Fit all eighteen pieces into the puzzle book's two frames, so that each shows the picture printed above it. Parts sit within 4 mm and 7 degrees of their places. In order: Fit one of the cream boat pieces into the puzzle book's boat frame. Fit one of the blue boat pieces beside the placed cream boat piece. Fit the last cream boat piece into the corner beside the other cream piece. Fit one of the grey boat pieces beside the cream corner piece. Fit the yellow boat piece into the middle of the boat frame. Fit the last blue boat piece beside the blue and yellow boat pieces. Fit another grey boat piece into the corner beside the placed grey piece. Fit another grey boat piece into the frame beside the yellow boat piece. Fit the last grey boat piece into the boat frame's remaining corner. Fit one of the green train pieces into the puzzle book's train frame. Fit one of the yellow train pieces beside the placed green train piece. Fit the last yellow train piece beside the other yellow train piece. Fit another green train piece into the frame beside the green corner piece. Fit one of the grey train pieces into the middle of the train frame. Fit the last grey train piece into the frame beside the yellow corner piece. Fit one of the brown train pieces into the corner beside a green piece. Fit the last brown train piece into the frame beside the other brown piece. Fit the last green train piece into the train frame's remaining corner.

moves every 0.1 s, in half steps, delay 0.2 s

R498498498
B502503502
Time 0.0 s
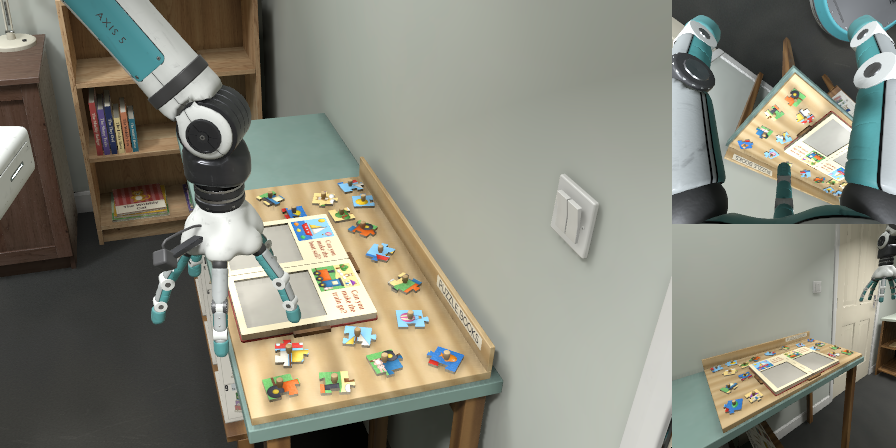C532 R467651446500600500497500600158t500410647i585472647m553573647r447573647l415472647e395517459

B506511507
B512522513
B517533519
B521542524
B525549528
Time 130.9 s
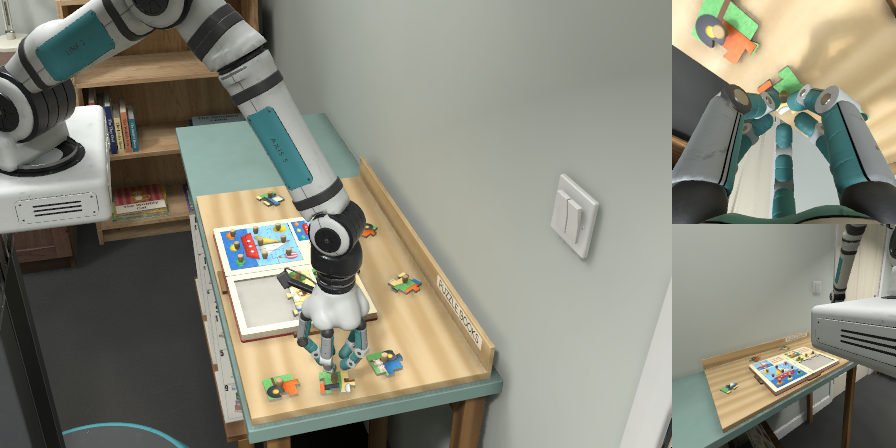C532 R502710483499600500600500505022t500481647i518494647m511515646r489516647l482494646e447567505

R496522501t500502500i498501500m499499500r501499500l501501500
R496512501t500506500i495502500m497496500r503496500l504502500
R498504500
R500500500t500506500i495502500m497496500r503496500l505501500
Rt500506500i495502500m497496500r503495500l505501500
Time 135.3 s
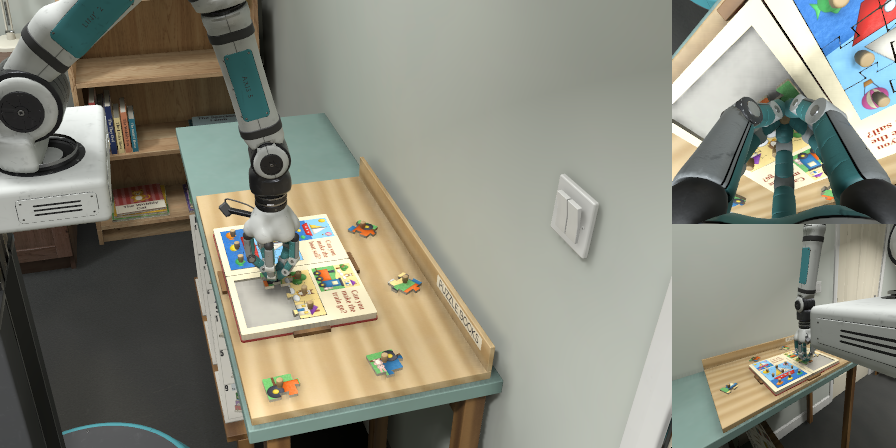C532 R473713550500600500597500524006t500491647i510498647m507510647r493510647l490497646e440554544

R498500498500504500500
R496502499500506500500
R498504498500504500500
R498506498
R500508498
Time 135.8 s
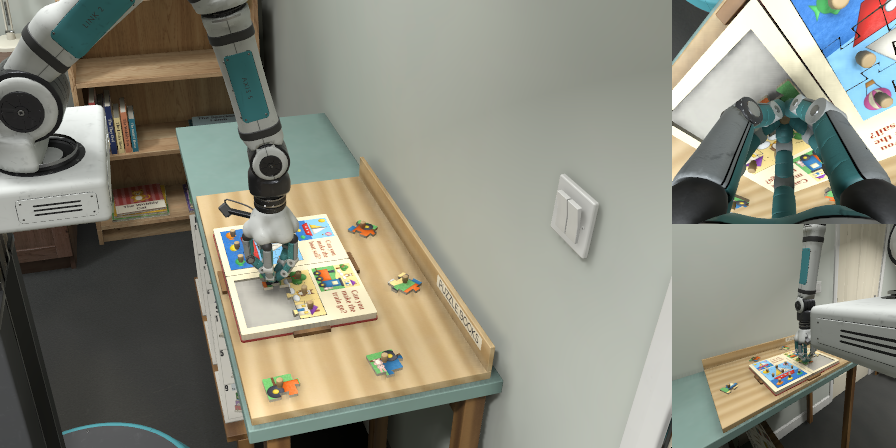C532 R473714550500600500598500521006t500491647i510498647m507510647r493510647l490497646e441554544

R500506498
Rt500518489i474509479r515478482l523507484
R498500498
hold
hold
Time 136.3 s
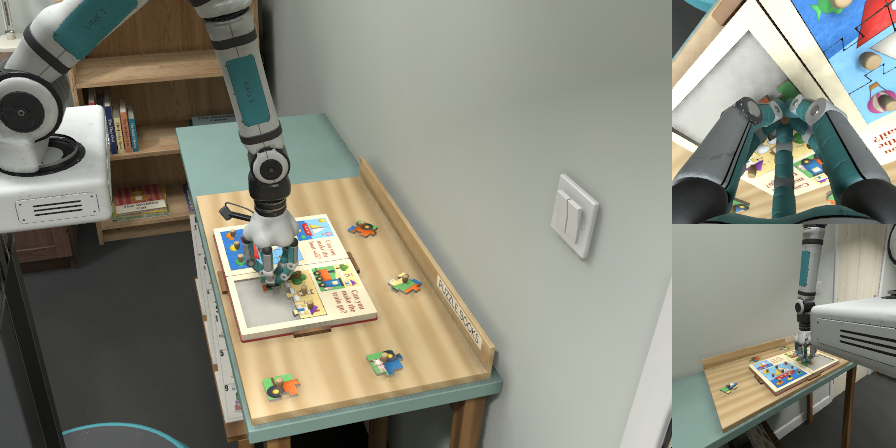C532 R473715550500600500598500521006t500491647i510498647m507510647r493510647l490497646e442555544

Rt500514491i480507485m487483486r512483487l517506488
Rt500505497i493502495m495494496r504494496l506502496
Rt500499500i501500500m501500500r500501500l499500500
hold
Rm500500499r500500499
Rt500500499i500500499m500500499r500500499l500500499
Rt500497499i502499499m501502499r498502499l498499499
Rt500495500i503499500m502503500r497503500l496498500
Rt500496500i503499500m502504500l496498500
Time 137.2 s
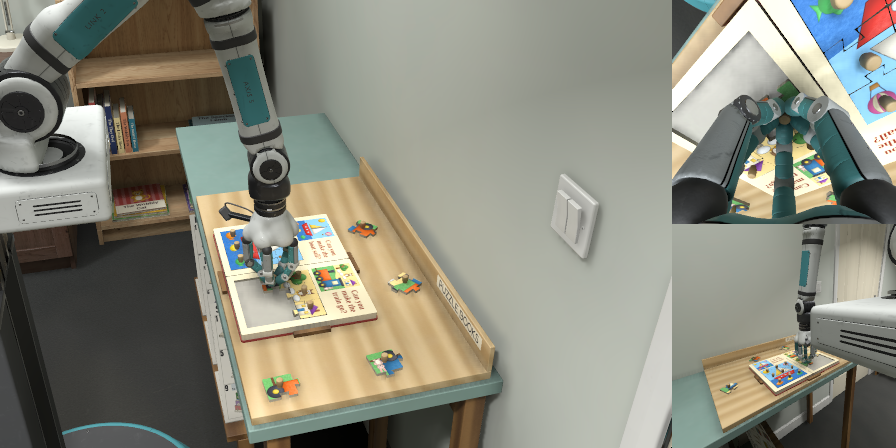C532 R473715550500600500598500521011t500488647i512497647m508512647r492512647l487496646e442556544

Ri502499500m501501500r499501500l498499500
R500496498t500498500i502499500
R500482498t500497500i503498500m501501500r500501500l498500501
R498468498m501501500
R500460500
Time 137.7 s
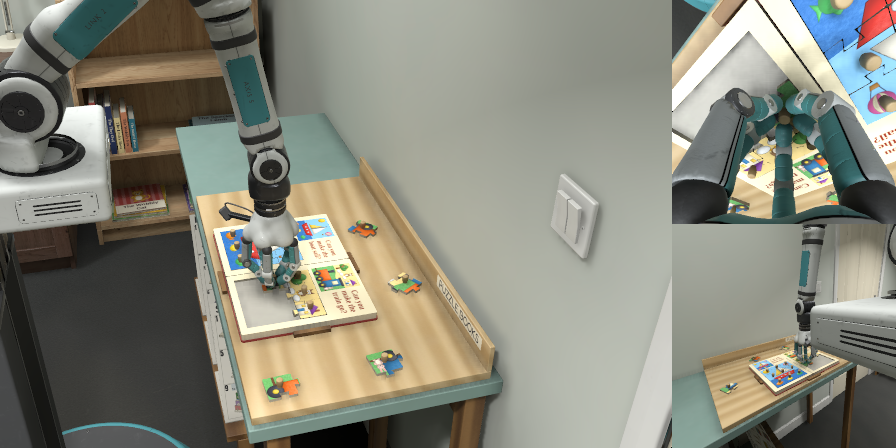C532 R473715550500600500598500521018t500483647i516496647m510514646r489514646l484495646e441554544

R506460499
R522474500
R543490501
R569500503502498500500
R590500506502498498500
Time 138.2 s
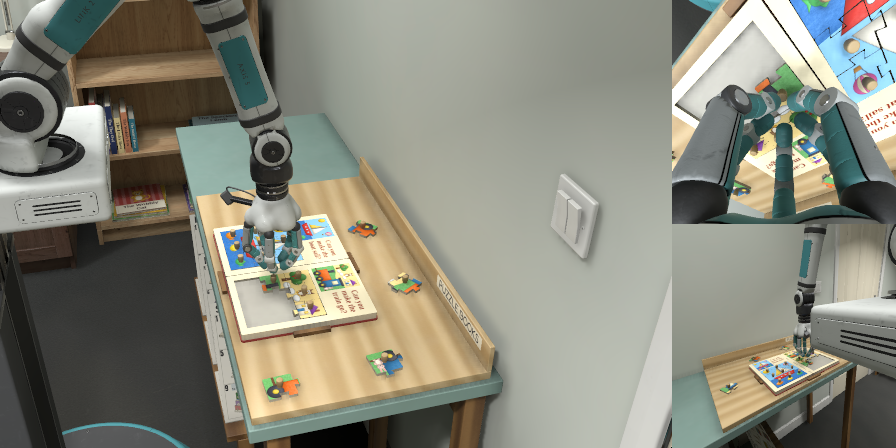C532 R476706550500600500598500521021t500481647i518494647m511515646r489515647l482495647e437551543

R598498506499498496500
R602498506501498496500
R606498505501498494500
R606498505501496494500
R605498507503496491500
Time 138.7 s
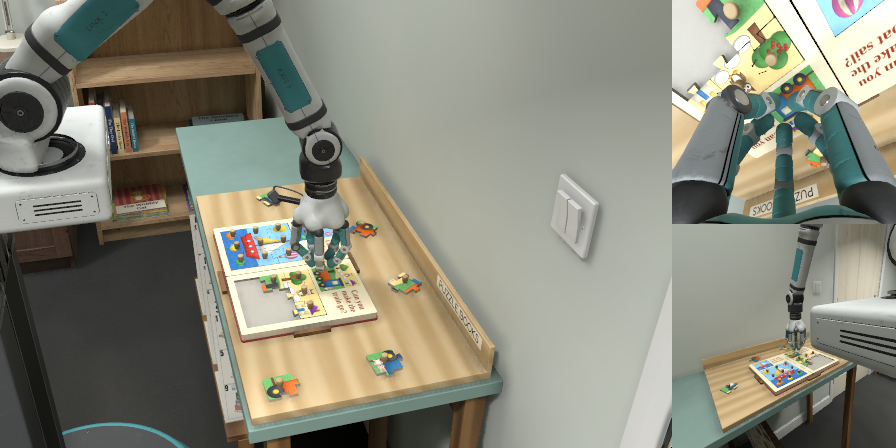C532 R503706552502600501597498523021t500481647i518494647m511515646r489515647l482495647e446560543

R603498508502498489500
R594498505503498491500
R580498503503498491500
R555498503
R531498501501500496500
